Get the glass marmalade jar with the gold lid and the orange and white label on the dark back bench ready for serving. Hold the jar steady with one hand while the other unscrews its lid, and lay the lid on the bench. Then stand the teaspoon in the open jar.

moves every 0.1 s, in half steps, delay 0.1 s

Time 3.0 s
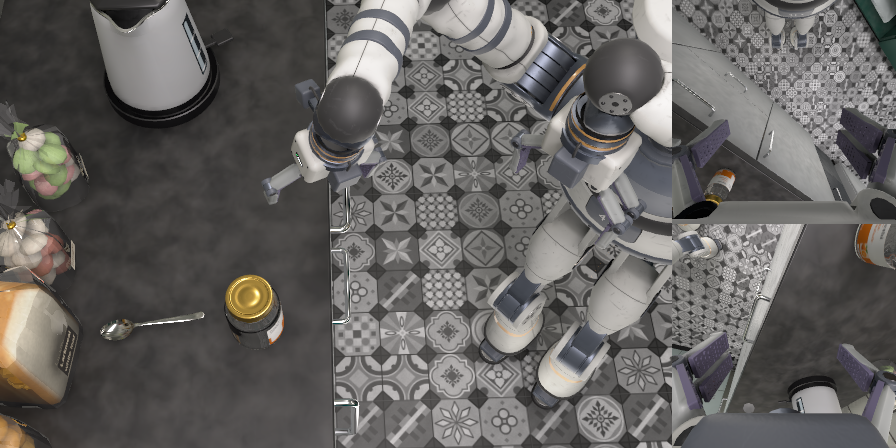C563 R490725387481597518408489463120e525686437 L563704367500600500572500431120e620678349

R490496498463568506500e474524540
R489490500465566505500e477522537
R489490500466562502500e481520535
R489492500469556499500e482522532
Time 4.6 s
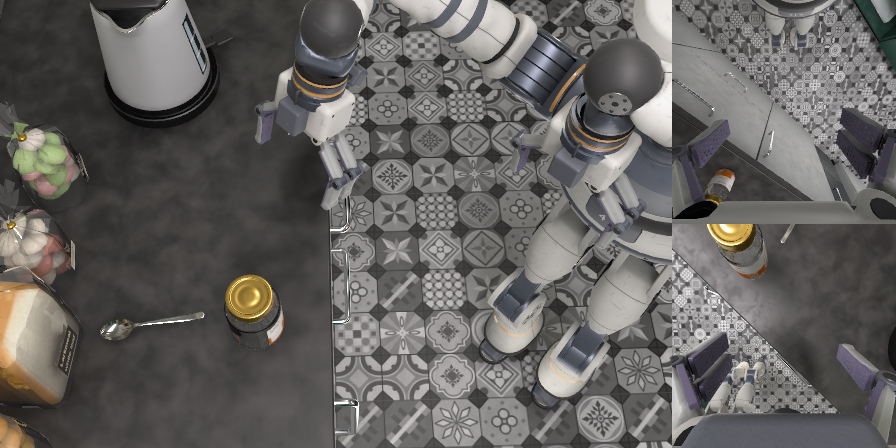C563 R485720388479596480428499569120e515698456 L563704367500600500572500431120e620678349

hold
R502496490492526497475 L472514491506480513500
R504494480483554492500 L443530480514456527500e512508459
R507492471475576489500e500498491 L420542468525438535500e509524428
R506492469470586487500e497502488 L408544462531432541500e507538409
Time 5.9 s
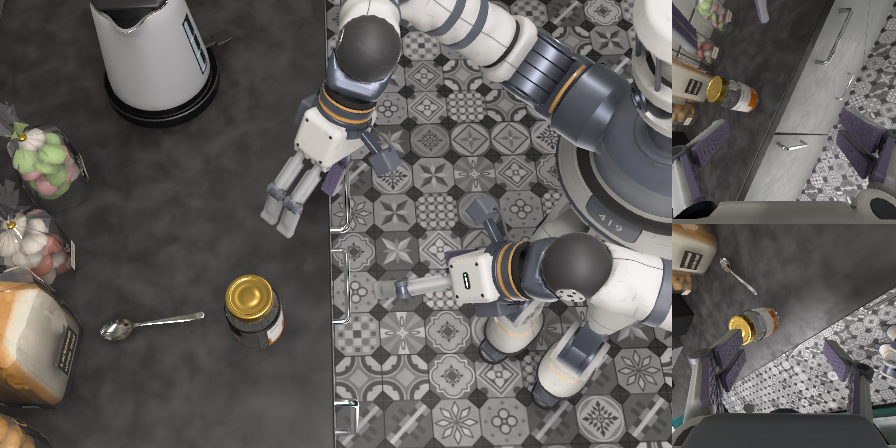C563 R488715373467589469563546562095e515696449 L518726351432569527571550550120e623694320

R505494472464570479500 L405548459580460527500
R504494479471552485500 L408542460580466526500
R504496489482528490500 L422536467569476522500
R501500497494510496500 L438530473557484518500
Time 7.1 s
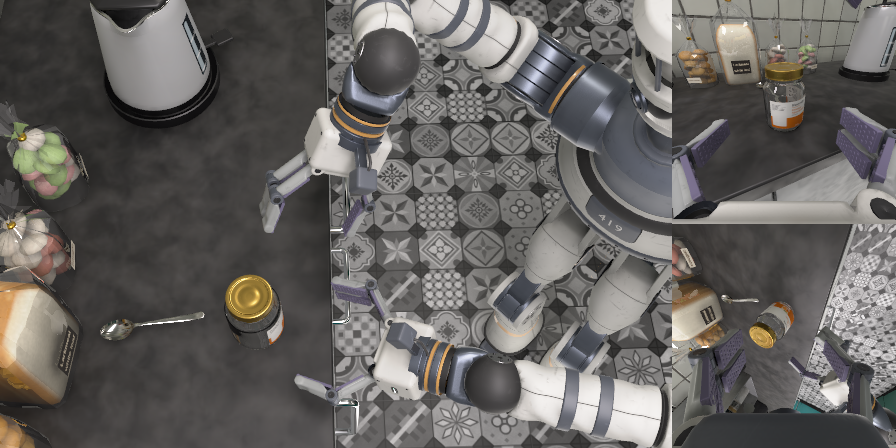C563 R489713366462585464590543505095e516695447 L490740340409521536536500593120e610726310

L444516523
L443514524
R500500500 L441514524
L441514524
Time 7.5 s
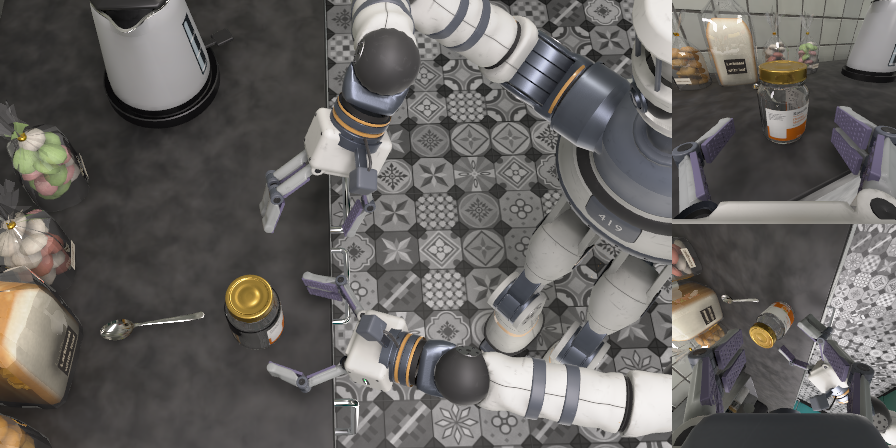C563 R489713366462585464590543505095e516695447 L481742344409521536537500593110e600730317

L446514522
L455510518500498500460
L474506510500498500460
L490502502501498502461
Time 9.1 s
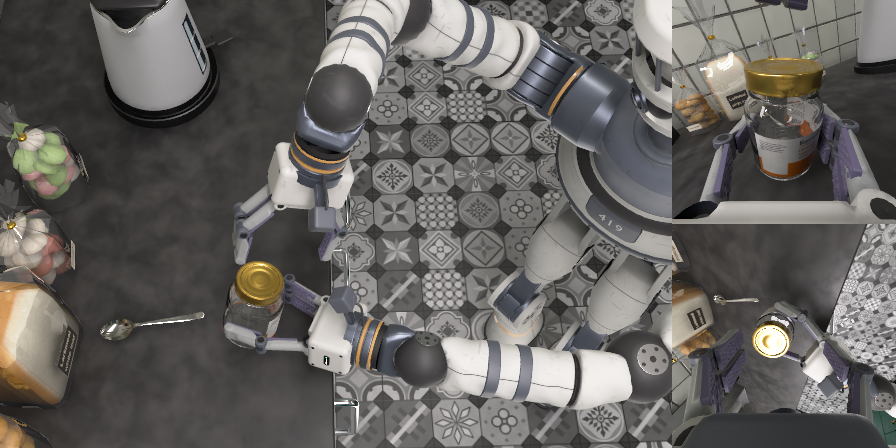C563 R480717358471591472594533509095e517695433 L469740348406505533533532589069e590741328

R479508479 L500498500
R491504491500500500500
hold
hold
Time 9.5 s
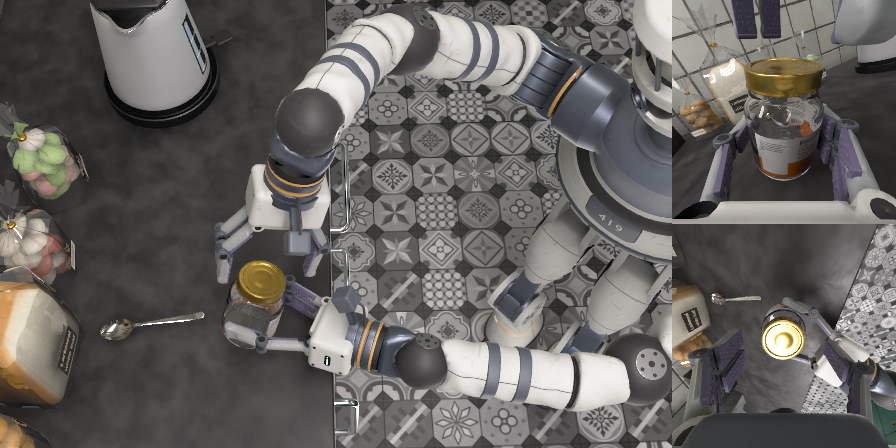C563 R476719354473593474595530509095e519697422 L469740348406504533532534589069e591743328

hold
R497510497501500502485
R496520495
R492526493
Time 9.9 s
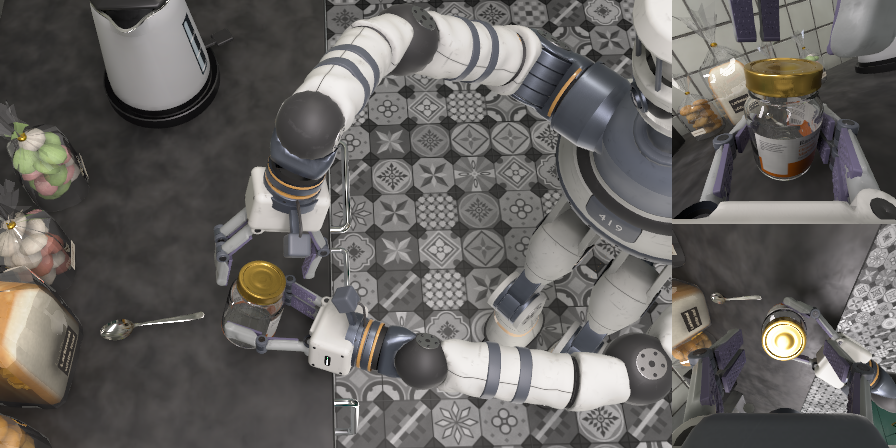C563 R476719354473593474595530510095e519697422 L469740348406504533532534589069e591743328

R492522493e488516497
R497514497e490510498
R498506501
R500500500500500500500
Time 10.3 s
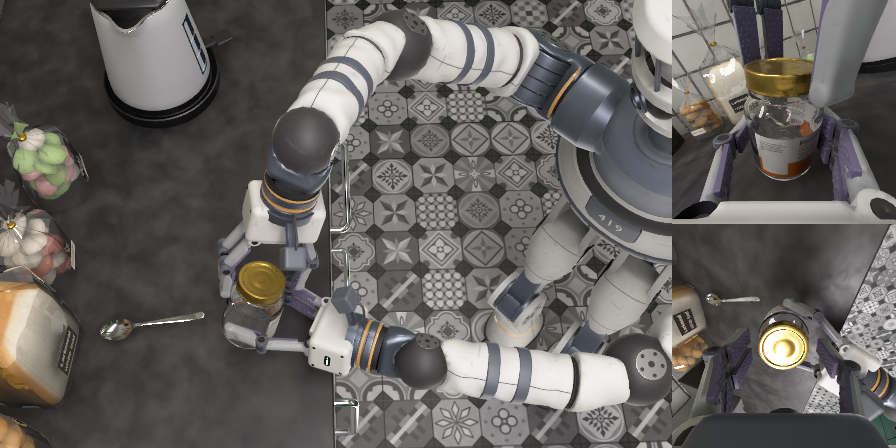C563 R474724352473593475595530510080e517700422 L469740348406504533532533589069e590743328

R500500500500500500471
hold
hold
hold
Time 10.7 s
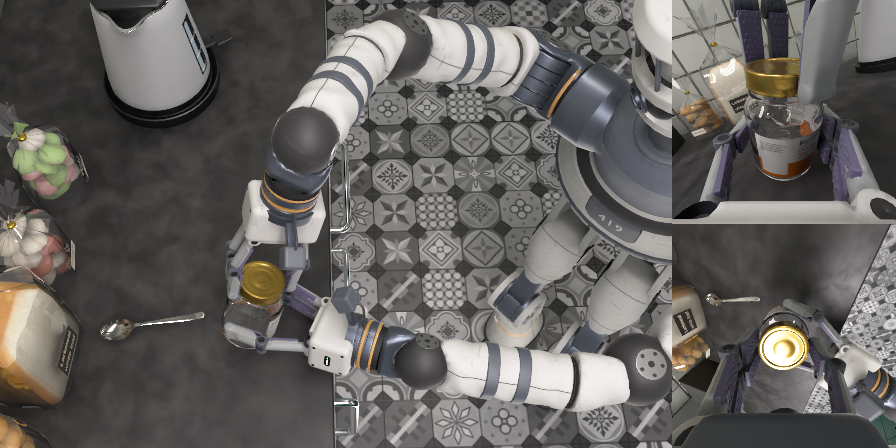C563 R474724352473593474595530510059e517699422 L469740348405504532532533589069e590743328

R500500500500498500500
R500500500504484505500
R500500500510466508500
R502498499518442516500
R503498501522426521500
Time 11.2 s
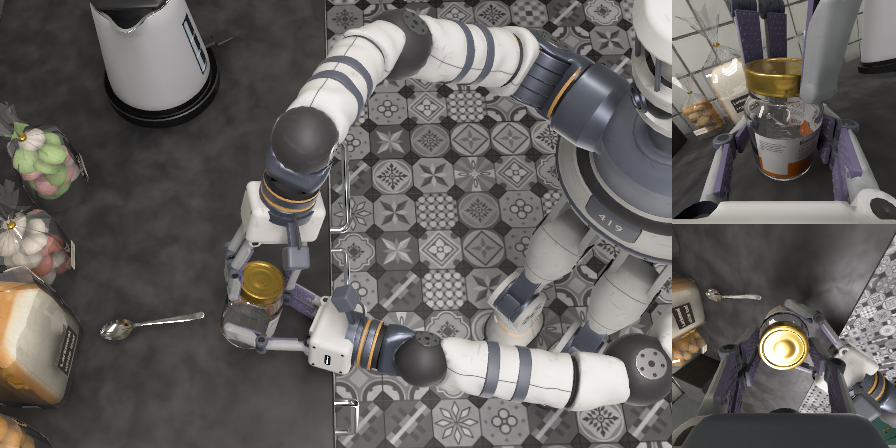C563 R474724352473593474593532519059e517700422 L468740348405503531530533589069e591743328

R503500501527410525500
R501500502529400526500e495508498
R500500500530396528500
R500500500530398528500
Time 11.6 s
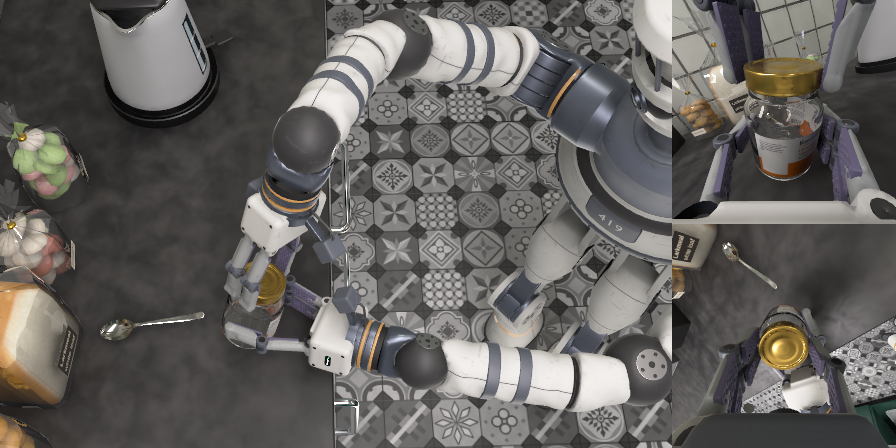C563 R474724352473593475557537573059e516700422 L469740348406503533532533589069e591743328

R500500500530398528500
R503498501530396528500
R502500499532396527500e499508494
R502500499532396527500
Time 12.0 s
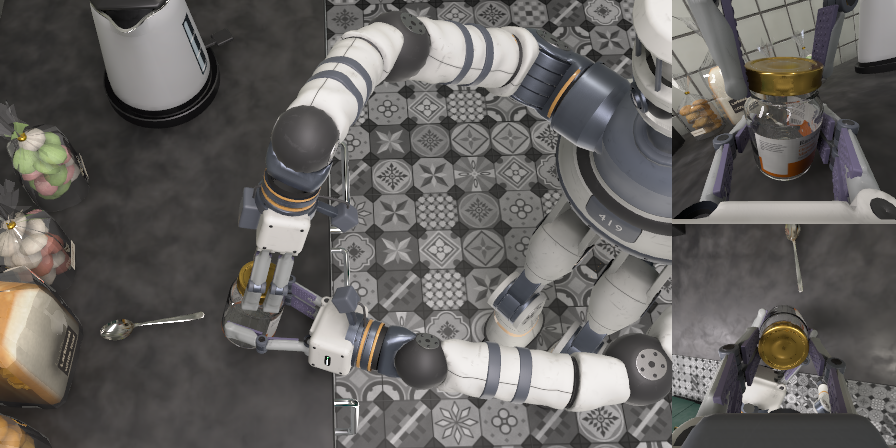C563 R474724352473593474495525597059e516700422 L469740348406503533532533589069e591743328

R500500500530398528500
R501498502530398528500
R502500504531396530500
R501500502530396528500e497504497
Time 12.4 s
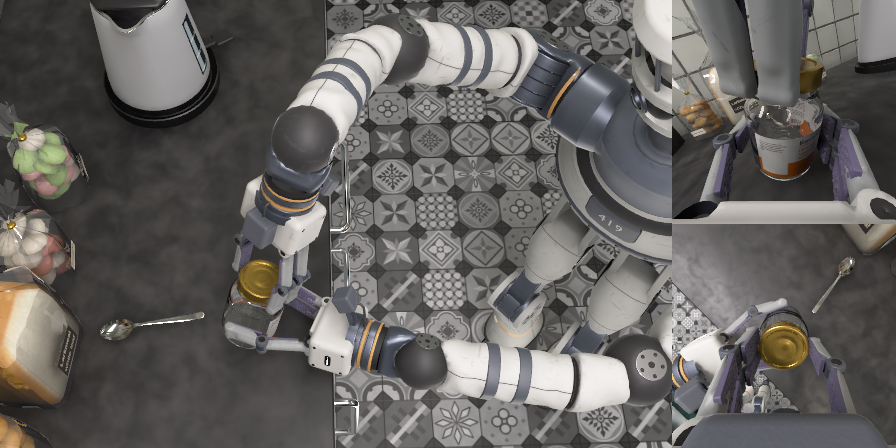C563 R474723352473593474421494562059e516701421 L469740348406503533532534589069e591743328

R500500500532398527500
R500500500531396530500
R503500501531396530500
R501498502530398528500e498504496
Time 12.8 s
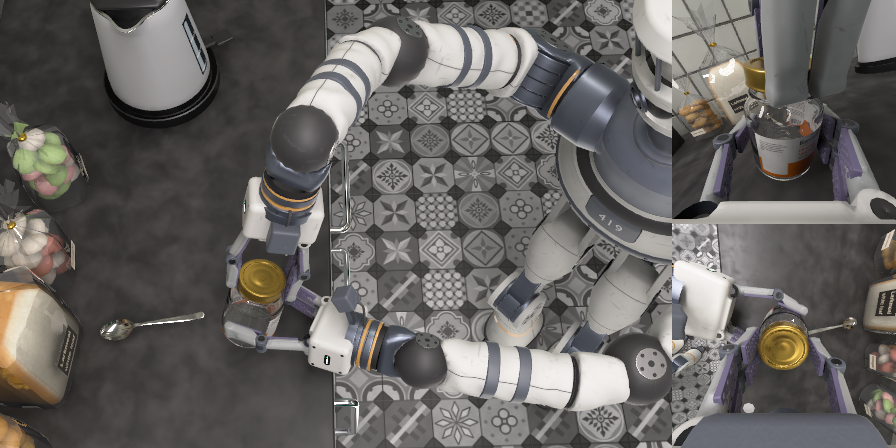C563 R474723352473593474405470489059e516701421 L469740348406504533532534589069e590743328

R501498502530398528500
R501498502530396528500
R501496502531396530500
R501496502531396530500e498504496
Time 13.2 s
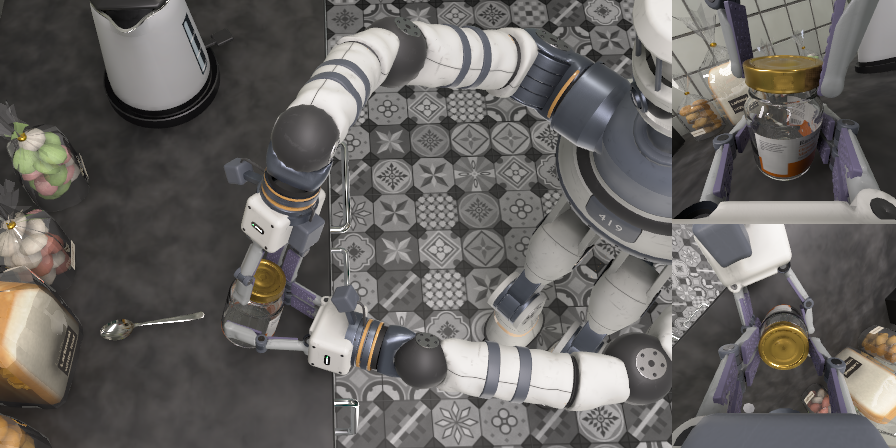C563 R474723352473593474446464424059e515702421 L469740349406504533532534589069e590743328

R501496502530398528500
R501496502530398528500
R501496502530398528500
R501494502528400529500
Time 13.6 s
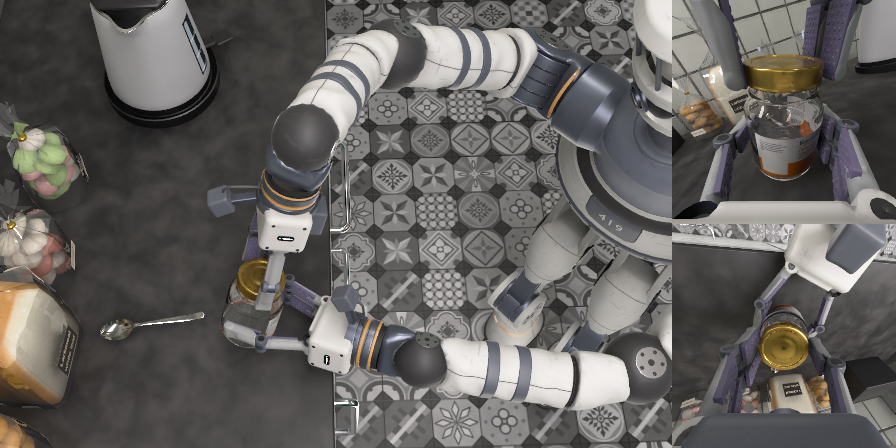C563 R475723352473593475520480404059e515702420 L469739348405504532532533589069e590743328

R502498499524416524500e497504499
R501498502518440516500
R500500500510466508500
hold
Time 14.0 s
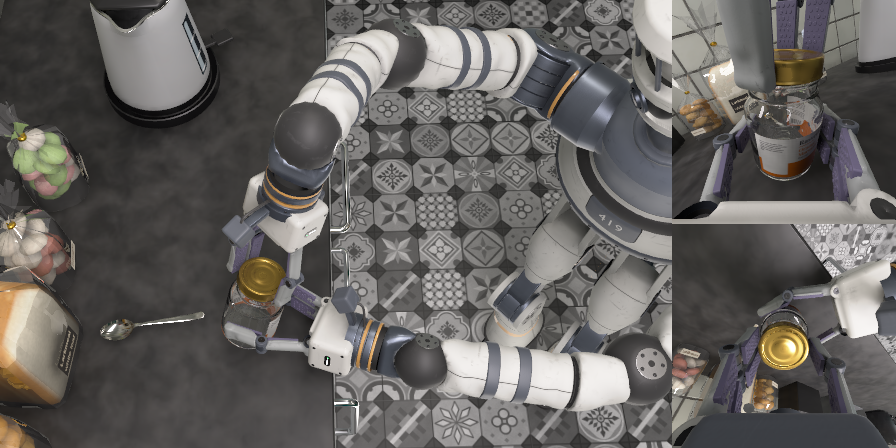C563 R475722353473593475572502431059e515702420 L469740348405504532532533589069e590743328

R500500500
hold
hold
R503488503
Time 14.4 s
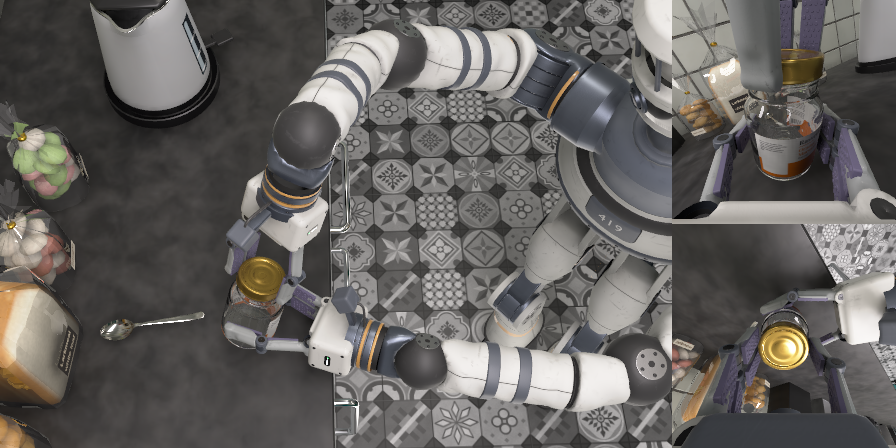C563 R475722353473593475576505435059e515702420 L469740348406504533532533589069e590743328

R507478510501502497500
R509480531502514490500
R508492556506530480500 L503500501501500497500
R503510584510548469500 L510500502513500485500
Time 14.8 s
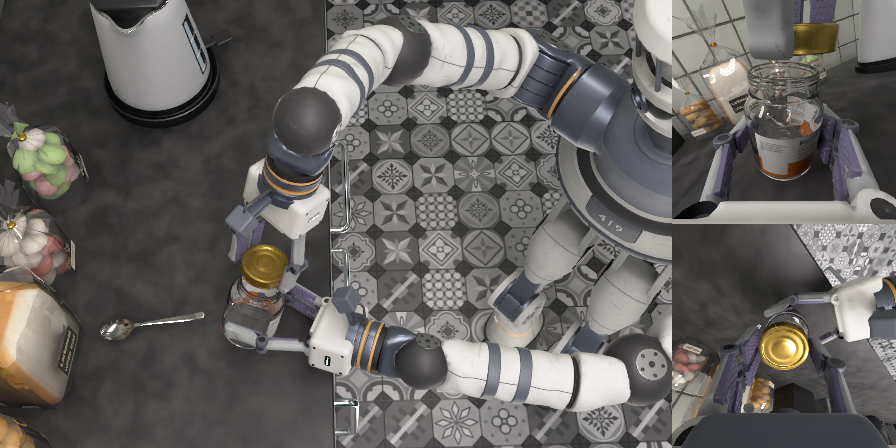C563 R476719355474594476573503432059e517701420 L469740348406504533532533589069e590743328

R502524602516560462500e492496530 L517502503525502473500
R501538605519562463500e489498544 L522508501530502469500
R502552598519556469500e483502554 L522512501528500470500
R502566578515540480500e471518563 L516520502522498475500
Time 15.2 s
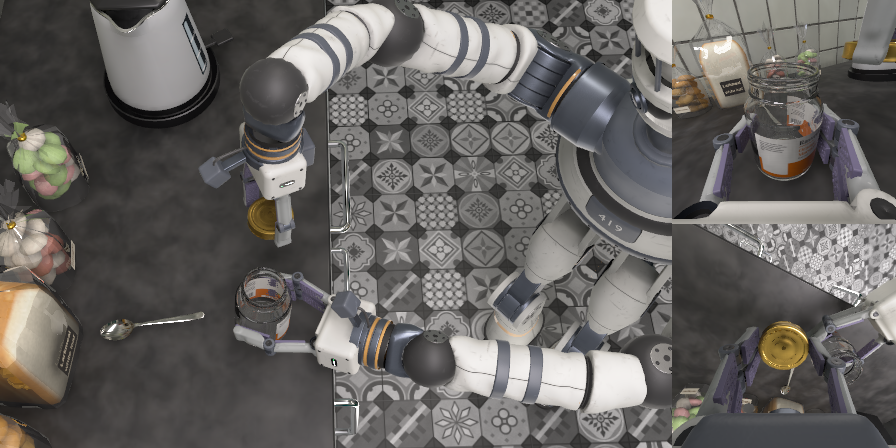C563 R476724376493599493538496407059e514700428 L472741349407514535536512592069e593736325

R500576559509522487500 L510528502514500483500
R501584541506510493500 L503520503
R501584530 L502508499501500497500
R503566521
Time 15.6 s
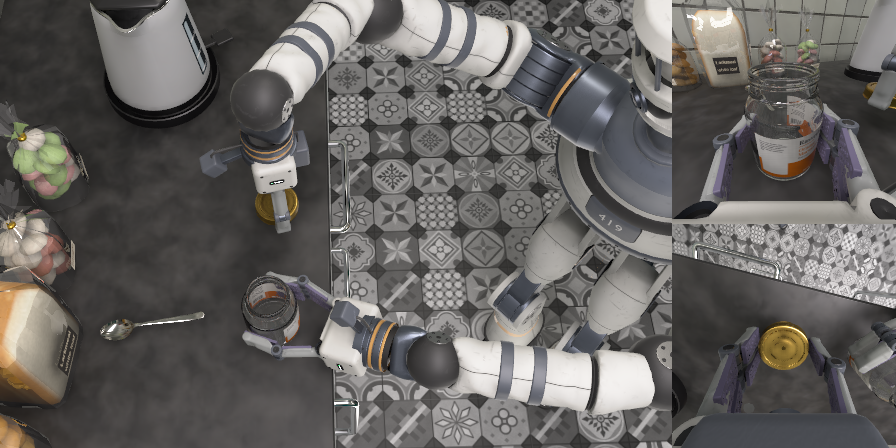C563 R477740388499600500523500403059e509705441 L474745349409520536537500593069e594733324

R501548513
R501534506
R499526503
R500514500
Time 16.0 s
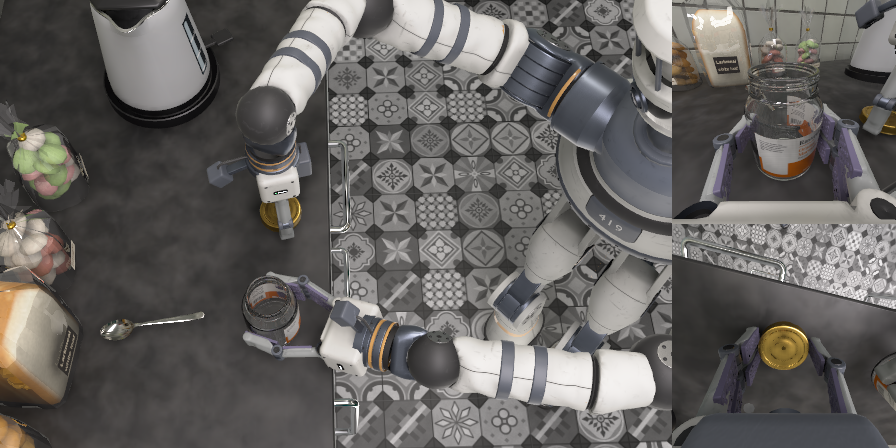C563 R477750390500600500523500403059e507710448 L474745349409521536536500593069e594732324

R500506500
hold
hold
R500500500
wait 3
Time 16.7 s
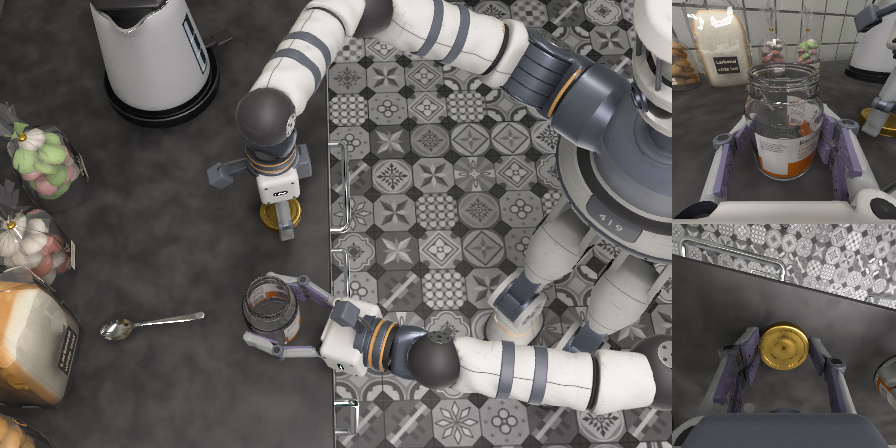C563 R477751390500600500523500403059e506710448 L474745349409520536536500593069e594732324

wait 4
R500500500500500500524 L498502501500500500535
hold
hold
hold
L500500500
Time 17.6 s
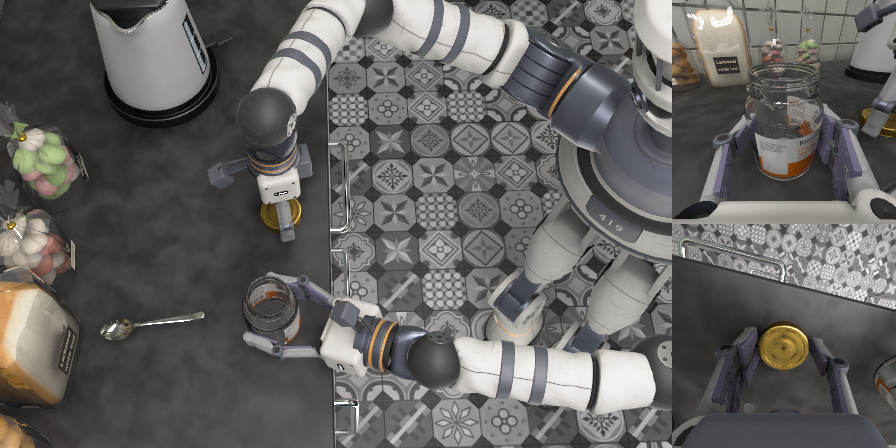C563 R477751390500600500523500403072e506710448 L474745349409521536536500593072e594733324

hold
R499492498500502500500 L507496497
R497468497498508501500 L528490490
R492444493495522502500 L556480479496502502500
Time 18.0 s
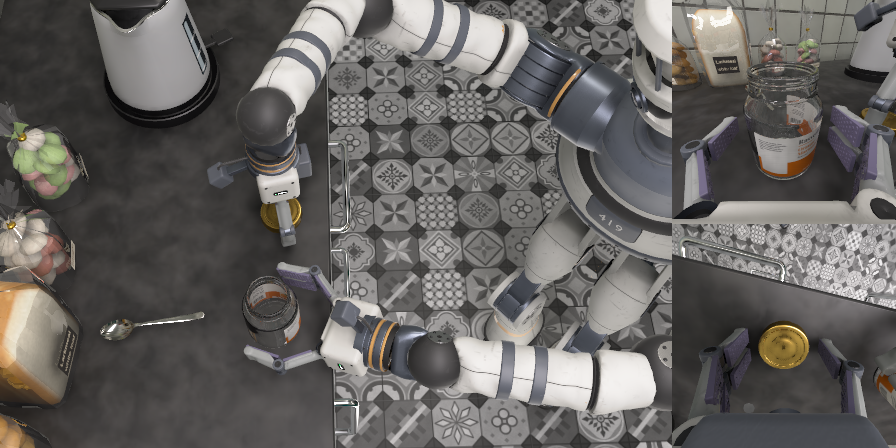C563 R477750390500600500523500403083e506710448 L475745349409521536536500593104e595732323

R480448480489556505500 L582468478488510508500
R464466468481588506460 L590462486475520518500
R455486463476602504460 L569464508459534531500
R455494463470606502460e498500496 L545468528445542544460
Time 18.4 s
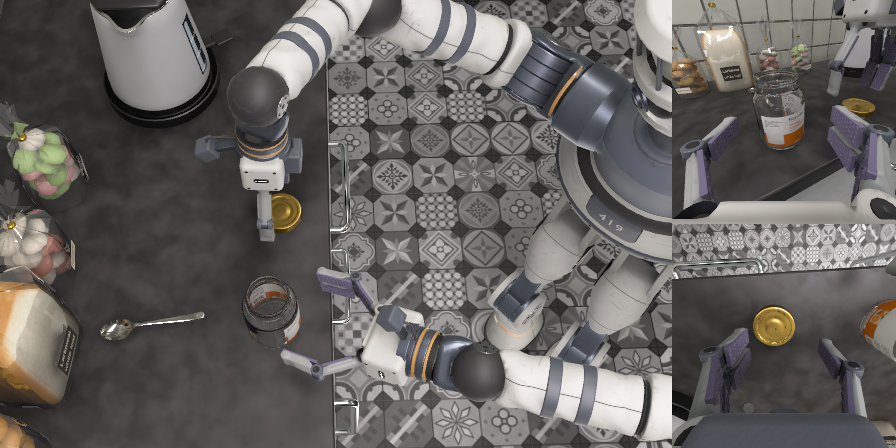C563 R473741386496600493487492401083e509705445 L489739345410518539541510590104e608727311

R455498463469606499500e498506501 L530472537441544555460
R454498461465604496500e497504499 L526472539443544563460
R454498461463602490460e498506501 L525474537446540566460
R454496461459602488482e497504499 L525474537449536571460
